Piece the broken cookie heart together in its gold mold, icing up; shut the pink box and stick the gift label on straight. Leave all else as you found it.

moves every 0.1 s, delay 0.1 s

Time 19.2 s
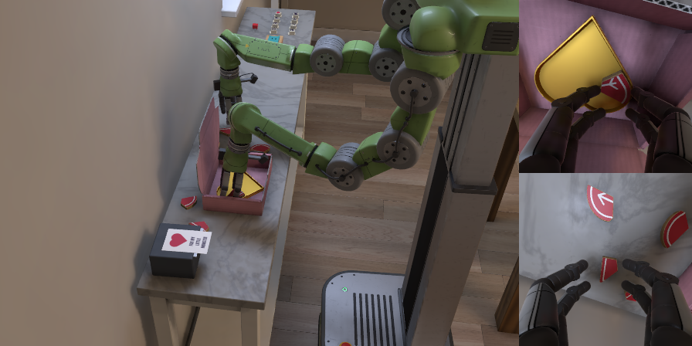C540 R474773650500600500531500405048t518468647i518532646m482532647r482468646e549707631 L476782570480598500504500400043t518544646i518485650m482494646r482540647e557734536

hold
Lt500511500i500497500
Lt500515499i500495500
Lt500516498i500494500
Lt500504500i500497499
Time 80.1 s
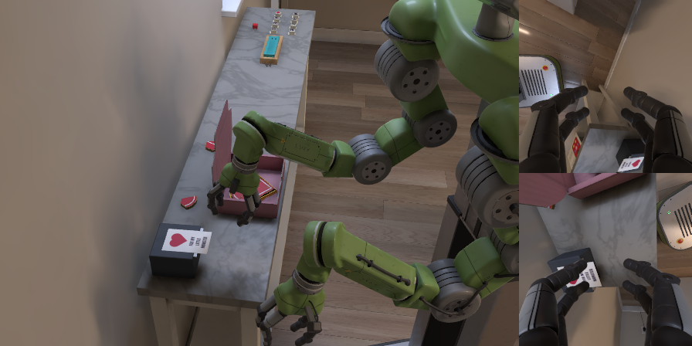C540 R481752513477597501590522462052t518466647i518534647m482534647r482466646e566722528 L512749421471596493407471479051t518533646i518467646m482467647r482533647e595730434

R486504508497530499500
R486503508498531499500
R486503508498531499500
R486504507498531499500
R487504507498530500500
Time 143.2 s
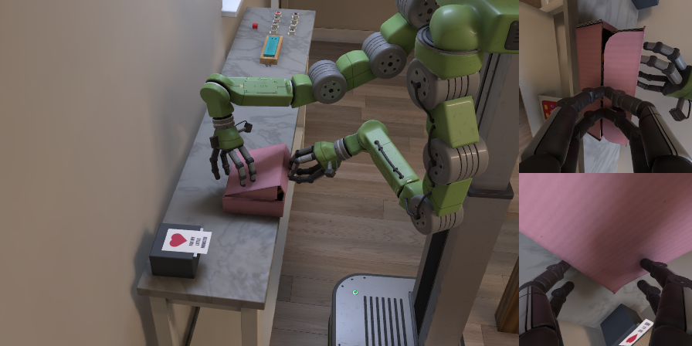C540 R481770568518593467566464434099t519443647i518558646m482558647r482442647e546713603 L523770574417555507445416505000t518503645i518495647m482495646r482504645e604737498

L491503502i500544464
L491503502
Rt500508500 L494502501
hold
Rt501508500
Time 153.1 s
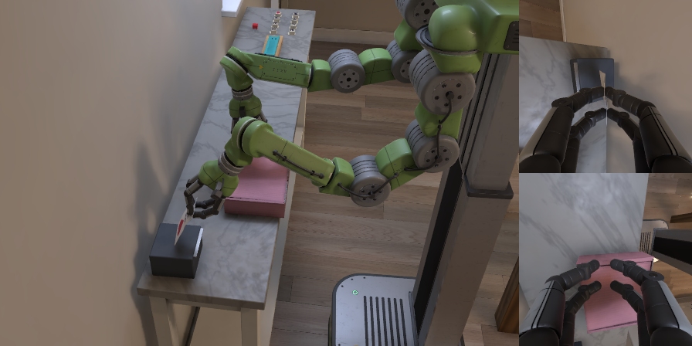C540 R492761602515599499598485490014t518484647i518515646m482515646r482486646e560708611 L461743508443582497418444513000t518504646i518492645m482496645r482509645e566728515

L528495542502500502500
L528495544502500503500
L528496545503501503500
L528499544503501502500
L528502543503500502500
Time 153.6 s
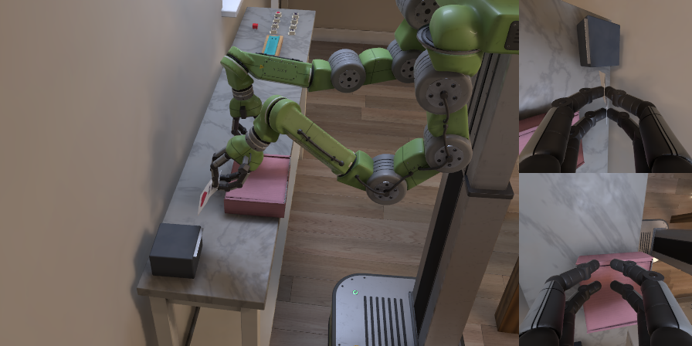C540 R493761603515599499598485490014t518484647i518515646m482515646r482486646e560708611 L475740532438579500422439511000t518504646i518492645m482496645r482509645e579731520

L529506544503500503500
L528510543503501503500
L528513542503501503500
L528514542502501502500
L526512541502501502500
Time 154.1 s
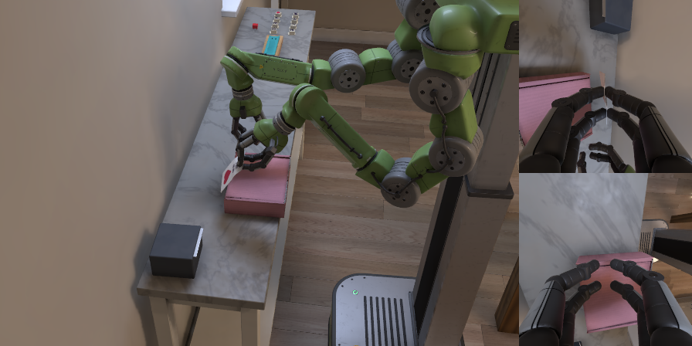C540 R493761603515599499598485490014t518484647i518515646m482515646r482486646e560708611 L490744556434575504425434509000t518504646i518492645m482496645r482509645e590734520

L523511536502501502500
L520510529502501501500
L514506521
L507502510501500500500
hold
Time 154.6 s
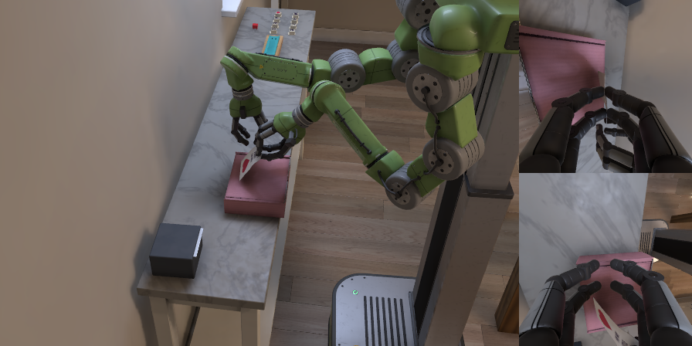C540 R493761603515599499598485490014t518484647i518515646m482515646r482486646e560708611 L501750574432573506427432508000t518504646i518492645m482496645r482509645e593736520

L501500499
hold
hold
L500500501496505501500t500492496i500507498m500508496r500493497
L499501501492508501500
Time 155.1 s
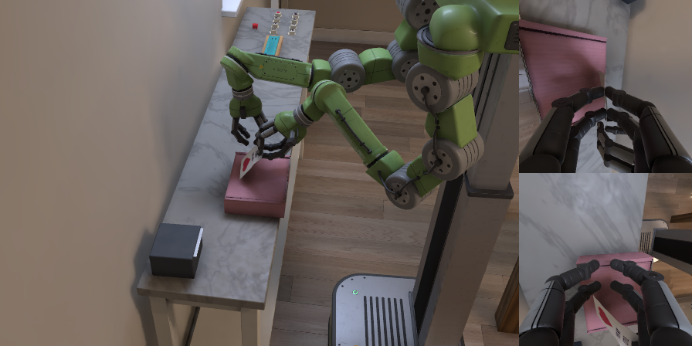C540 R493761603515599499598485490014t518484647i518515646m482515646r482486646e560708611 L501750575432573507427432507000t518504646i518492645m482496645r482509645e593736520

L500501500494506501500
hold
L501499500500500500500
hold
hold
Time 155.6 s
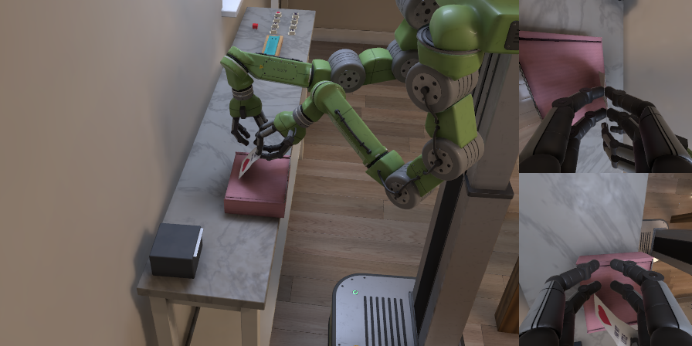C540 R493761603515599499598485490014t518484647i518515646m482515646r482486646e560708611 L501751575432573506429432518000t518504646i518492646m482496645r482509645e593736521

L501501502496496501500
L502502504493493502500
L502501504495495502500
hold
hold
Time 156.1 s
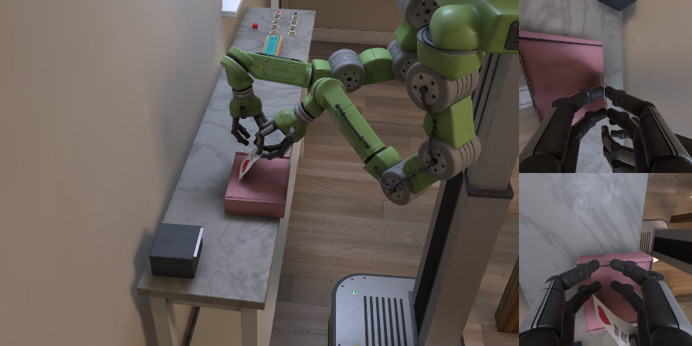C540 R493761603515599499598485490014t518484647i518515646m482515646r482486646e560708611 L501751576430572497429432518000t518504646i518492646m482496645r482509645e591735524

hold
hold
hold
hold
L501500499
hold
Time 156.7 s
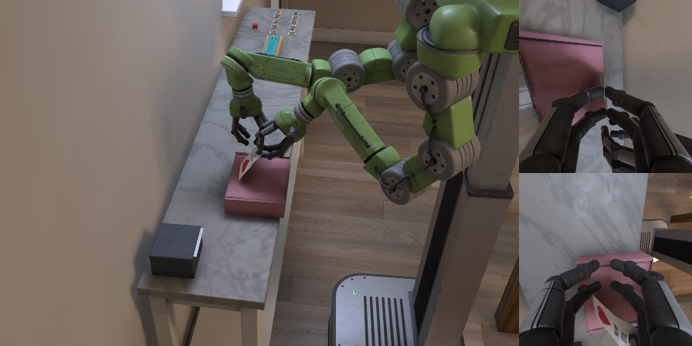C540 R493761603515599499598485490014t518484647i518515646m482515646r482485646e560708611 L501751576430572497429432518000t518504646i518492646m482496645r482509645e591735524

hold
hold
L501503499
L502508499
L504511499500500502500
L506512499500500505500
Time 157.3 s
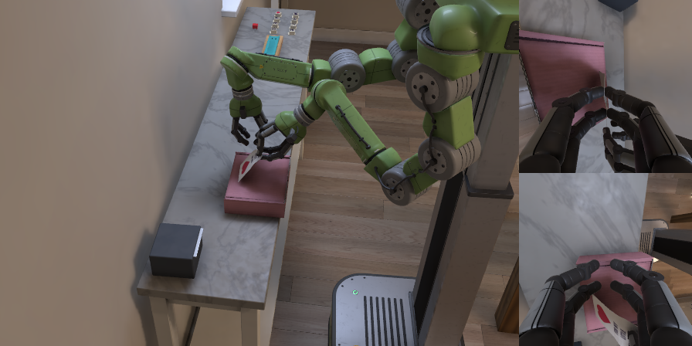C540 R493761603515599499598485490014t518484647i518515646m482515646r482486646e560708611 L501753576431572497429432518000t518504646i518492646m482496645r482509645e591736523

L508513499501500507500
L509514499501500507500
L511516498501500508500
R501500497 L513517498501501509500
R499501484499500501500 L515517498501501508500
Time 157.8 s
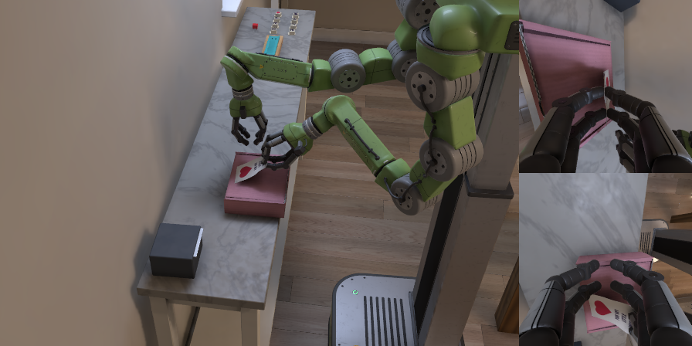C540 R493761603515599499598485490014t518484647i518515646m482515646r482486646e560708611 L505761575422563497437424517000t518504646i518492646m482496645r482509645e597738516

R497503469497500504500 L514516498501500506500
R496506457496500506500 L508509499
R498510453495500507500 L503503499
R500516462495500506500
R502521476496501504500 L501500500
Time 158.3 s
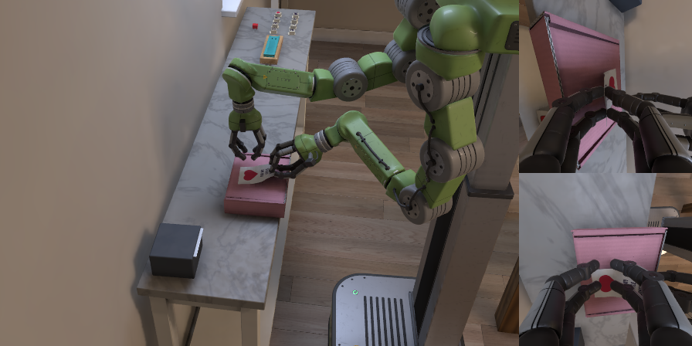C540 R491765583507600493599493491014t518485647i518515646m482515646r482485646e562715605 L510767575417556498444419517000t518504646i518492646m482496645r482509645e600739510

R502518489
R502512497499500501500
R501506500
L501499500
hold
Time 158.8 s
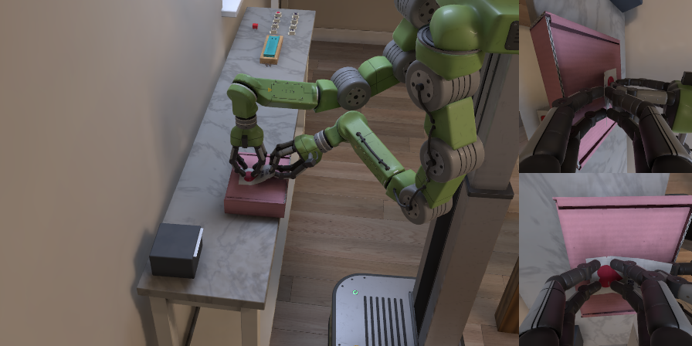C540 R491772578504599490599495490012t518486646i518515646m482515646r482485646e563719604 L510767575417556498444419517000t518504646i518492646m482496645r482509645e600739510

hold
Rt501498501 Lt500496498i500504499m500504498r500497499
Lt500499500i500501500m500501500r500499500
Lt500501500i500499500m500499500r500501500
Rt500497502i500501501 Lt500502500i500498500m500498500r500502500
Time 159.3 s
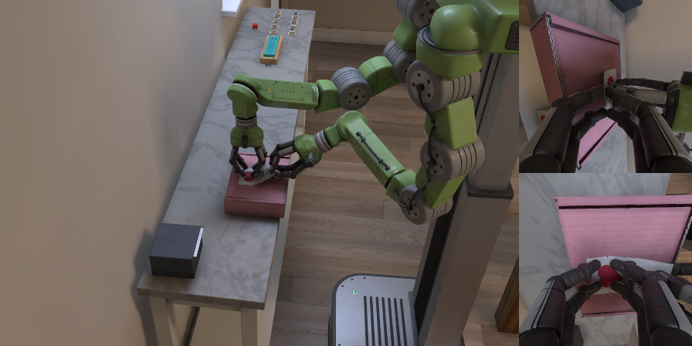C540 R491772578504599490599495490012t519486646i518514646m482515646r482485646e563719604 L510767575417556498444419517000t518504646i518492646m482496645r482509646e600739510

Lt500502500i500497500m500498500r500502500
Rt500496502 Lt500503500i500497500m500497500r500503500
Lt500508500i500492500m500492500r500506500
Ri500502500 Lt500508500i500490500m500492500
Rt500495502 Li500490501m500493501r500503501
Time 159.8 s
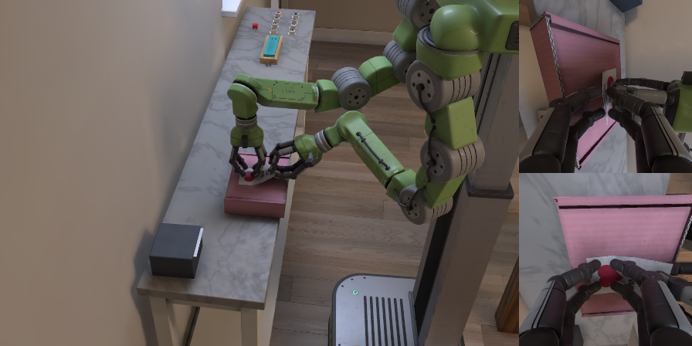C540 R491772578503599490599496490012t519487646i518514647m482515646r482485646e563719604 L510767575417556498444419517009t518511646i518486646m482490646r482514646e600739510

Lt500503501i500493501
Li500495501
Rt500494502 Li500497501
Li500499501m500499500
hold
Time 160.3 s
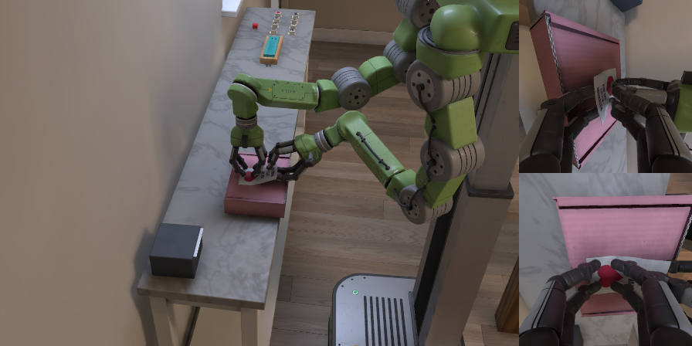C540 R491772578503599490599496490013t518486646i518516647m482515646r482485646e563719604 L510767575417556498444419517022t518516647i518478647m482485646r482516647e600739510

Ri500499500 Li500501500
Rt500494502 Li500502500
L501499500i500505500
L503499500501500499500i500505500
L506498499502500497500
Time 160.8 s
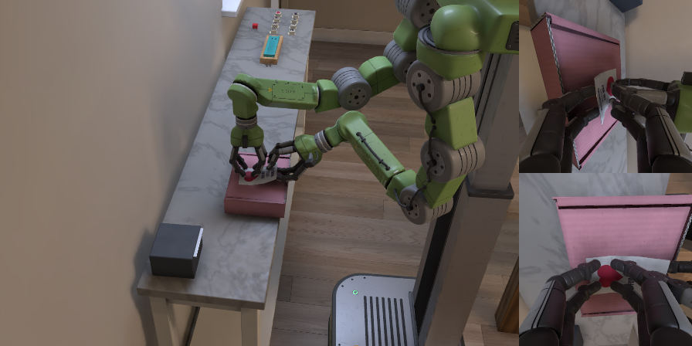C540 R491772578503599490599496490013t518486646i518515647m482515646r482485646e563719604 L510767575417556498444419517020t518516647i518480647m482484646r482516647e600739510

Rt500493502 L508498498503500495500
Rt500493503 L510498497504501494500
L512498496505501494500
L513497495506500494500
L515496495506500494500
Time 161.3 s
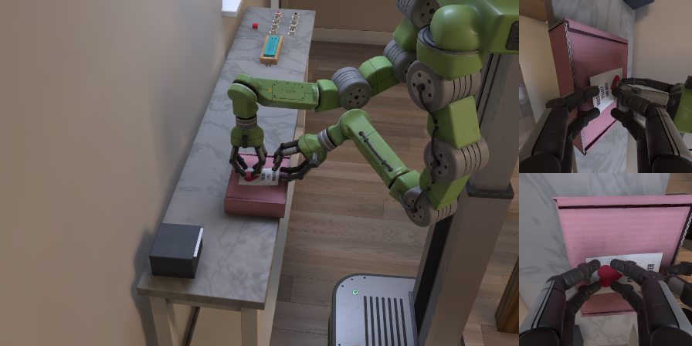C540 R491772578504599490599496490013t518486647i518515647m482515646r482485646e563719604 L515767573423563503437423512016t518516647i518483647m482484646r482516647e602738507

Rt500493502 L513495496504500495500
Rt500492502 L507497498
hold
hold
hold
hold
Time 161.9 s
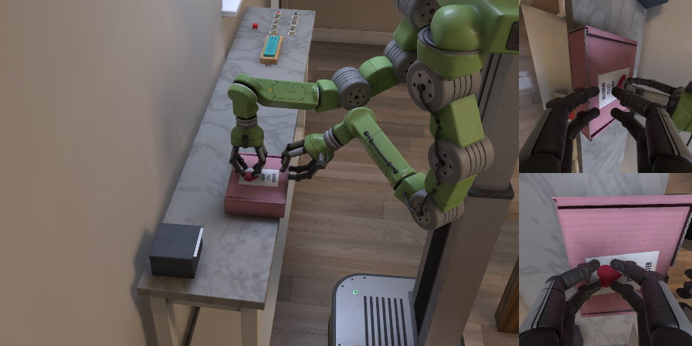C540 R491772578504599490599495490014t518485646i518515647m482515646r482485646e563719604 L520765572427568507432427507016t518516647i518483647m482484646r482516647e605737503

hold
L500500501
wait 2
R498503498503500500500 L513503499
R496504496505500500500 L525508498500500499500
R503504498505500500500 L528517497
R514504501504500501500 L526525498500500499500
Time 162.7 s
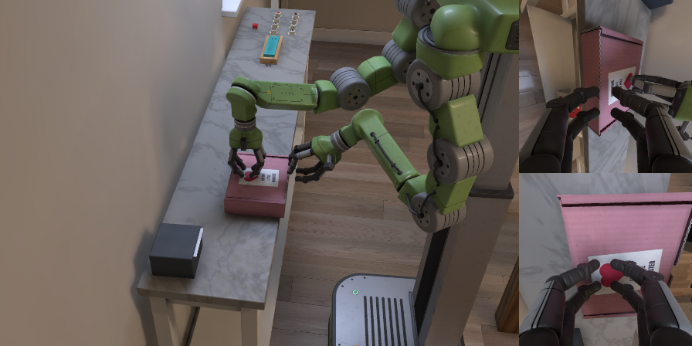C540 R490772577503600495599497490014t519485646i518515647m482515646r482485646e562718602 L526768572427569507432427507016t518516647i518483647m482484646r482516647e605737500

R524505501504500502500 L519526500
R531506501503500502500t500500501 L512523501500500499500
R534506500501500502500t500503500 L506513501
R532505498500500501500t500505499
R523504493500500500500t500507499
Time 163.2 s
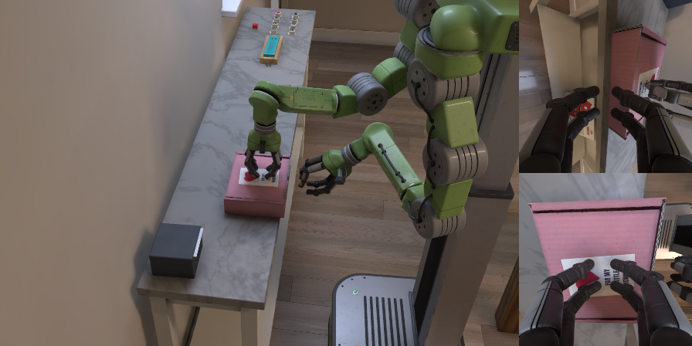C540 R503772577496600501599504490022t518477649i518515647m482515646r482485646e575723604 L533779571428569507431428507016t518516647i518483647m482484646r482516647e604737495

R513504488t500507498
R502503486t500506499 L500500500
R494502488t500505499
R484502493500500497500
R475502499499500496500
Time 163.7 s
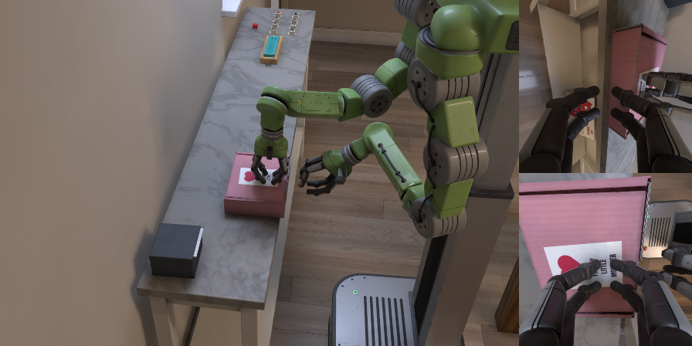C540 R505773571497600501599503490011t519487647i518515646m482514646r482485646e577724602 L534779572428569507431428507016t518516647i518483647m482484646r482516647e604737495

R471501502499500496500t500499500
R471501504499500496500t500497501r500498501
R476501504499500497500t500496501
R483500504500500498500t500494501r500496502
R491494504t500493502
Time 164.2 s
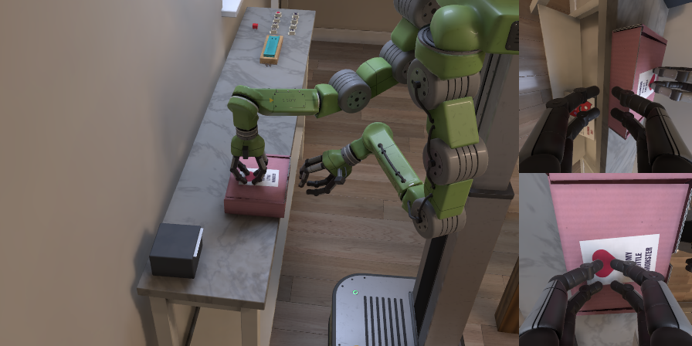C540 R491772571504600500599496490009t519490645i518515647m482515646r482488645e561717599 L533779571428570507431428507016t518516647i518483647m482484646r482516647e604737495

R498489503t500494502r500495502
R501491501t500499500r500499500
Rt500501500
Rr500501499
Rt500501500
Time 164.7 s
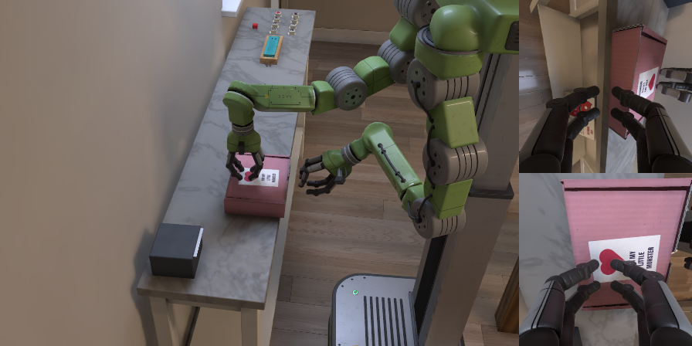C540 R490769572504600500599496490015t519484647i518515647m482515646r482484647e559715598 L533779572428570507431428507016t518516647i518483647m482484646r482516647e604737495

R501497501500500501500t500498500i500503500m500503500r500498500 L500500501
R504487505500500503500t500492500i500509500m500509500r500492500 L495502501
R508476510501500506500t500487500i500514500m500514500r500486500 L490504502
R513472521501500510500t500484500i500517500m500517500r500483500e528501512 L489504502e501502505
R518474531502500513500t500483500i500518500m500518500r500482500 L490503502
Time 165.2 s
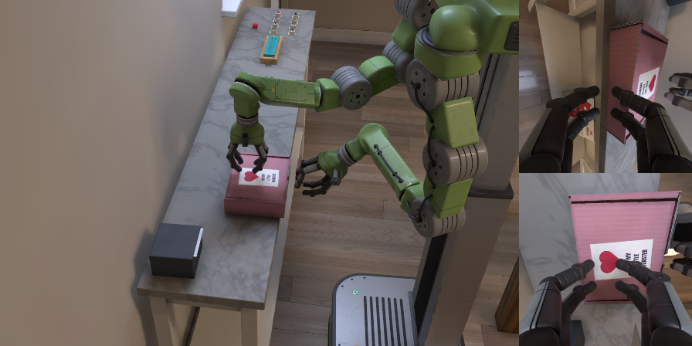C540 R491763575497600501599503490035t519474647i518525647m482525646r482475647e563715600 L530780572429570507431428507016t518516647i518483647m482484646r482516647e605737496

R521480538502500516500t500485500i500515500m500515500r500485500 L490501502
R522485541503500517500i500510500m500510500r500490500 L491500501
R522487542503500518500 L490499501
R521488542503500517500 L489499502
R521488541503501515500 L488500502
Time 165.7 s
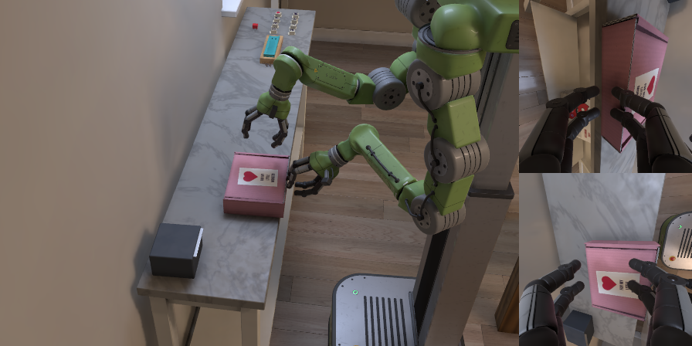C540 R501752597465594503593535491069t519457647i518542647m482542647r482458647e589723611 L524781573429570507431428507016t518516647i518483647m482484646r482515646e605738500

R519489538502501513500 L487500501
R516491530502500510500 L486499502
R512494523502500506500 L486499502
R506497513 L487500501
L489500501
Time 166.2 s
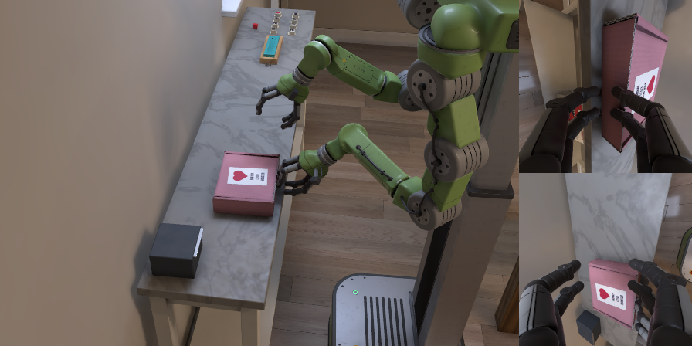C540 R509747614448585505585552492070t519457647i518543647m482543647r482457647e610727615 L516781574428570507431428507016t518515647i518483647m482484646r482515646e604739506

L491500500
L493500500
hold
R501499500500500501500 L500499500t500501499
hold
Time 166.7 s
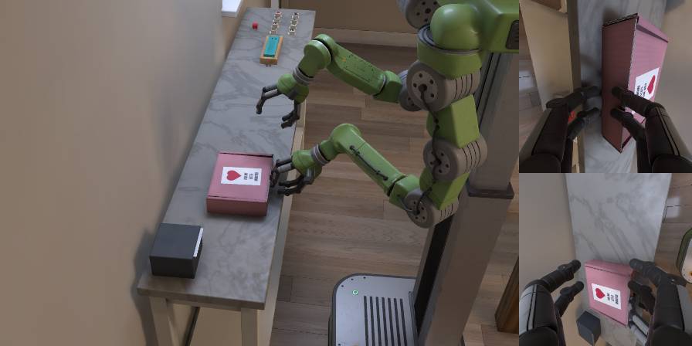C540 R508747614448585506585552492070t519457647i518543647m482543647r482457647e610727615 L513781574428570507431428507016t518516647i518483647m482484646r482515647e603740508

hold
hold
Lt500500501
R501500499
hold
R500500499
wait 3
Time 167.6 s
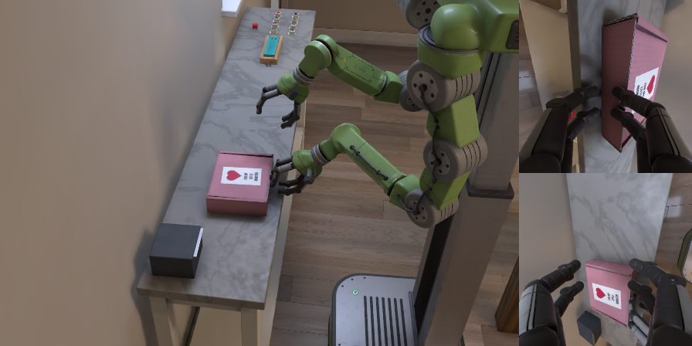C540 R508747614448585506585552492070t519457647i518543647m482543647r482457647e610727615 L513781574428569507431428507017t518516647i518483647m482484646r482516647e603740508

L511495498500500499500t500506500i500495500m500495500r500506500
L521489495500500498500t500513499i500490499m500489500r500511500
L525482490500500497500t500516499i500485499m500484500r500516500
L525476485499500495500t500516500i500482500m500482500r500518500
L522473482499500495500t500515500i500482500m500482500r500518500
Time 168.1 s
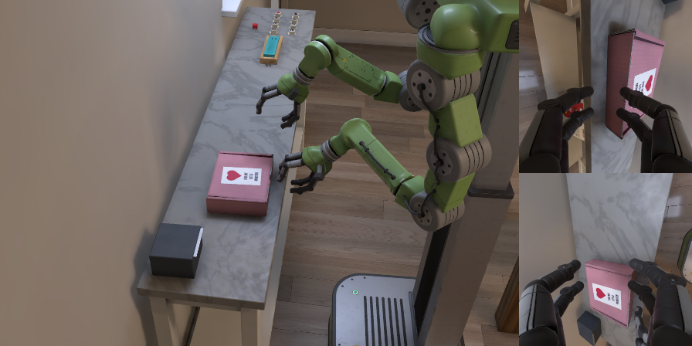C540 R508747614448585506585552492070t519457647i518543647m482543647r482457647e610727615 L521775571431572507428431507042t518530646i518472646m482472647r482528647e605738503

L518474480500500496500
L513478483500500497500
L509483487499500498500
L505491493
L501497498
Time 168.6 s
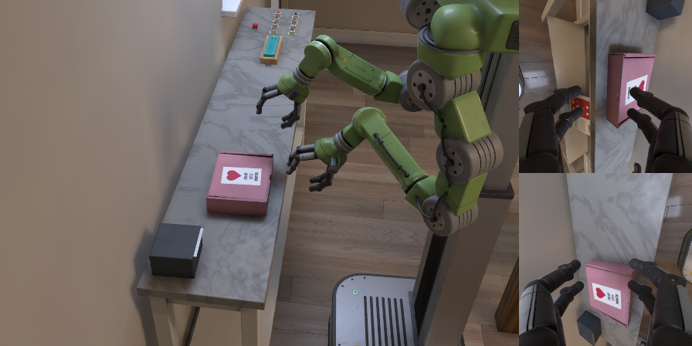C540 R508747613448585506585552492070t519457647i518543647m482543647r482457647e610727615 L529763562435576507424435508069t518543646i518458646m482457647r482543647e610734496

hold
hold
hold
hold
hold
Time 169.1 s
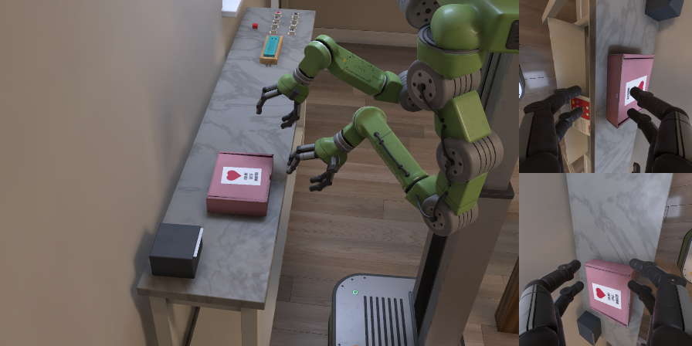C540 R508747614448585506585552492070t519457647i518543647m482543647r482457647e610727615 L529763562435576506424435508069t518543646i518457646m482457647r482543647e610734495

hold
hold
hold
hold
hold
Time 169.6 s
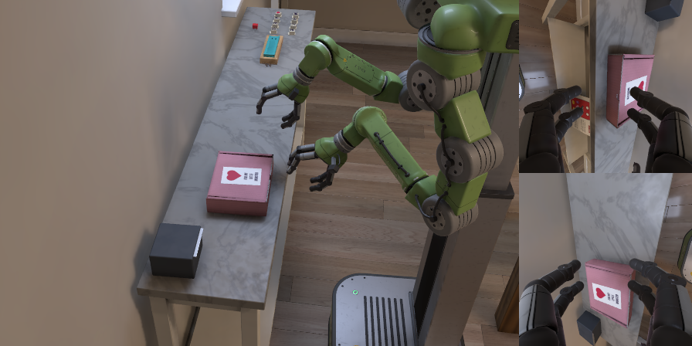C540 R508747614448585506585552492070t519457647i518543647m482543647r482457647e610727615 L529763562435576506424435508069t518543646i518457646m482457647r482543647e610734495

done
